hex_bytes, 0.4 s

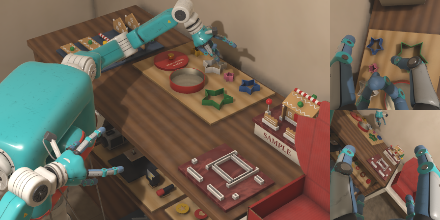R -193 881 1024, 58 28 76, 78 5 -62, 126, tips 0 -73 123, 72 0 123, 0 72 123, -72 0 123. L 160 1030 1748, 58 81 -13, -6 -11 -99, 34, tips 0 24 124, 73 0 123, 0 -24 123, 17 0 79. Camera 1204, -2 59 81, 100 3 0

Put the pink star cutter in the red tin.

8008008008008008000008008008008008008008008008008008008008324EAA6DA8970B5EEBB9800800800800800800800800800800800800
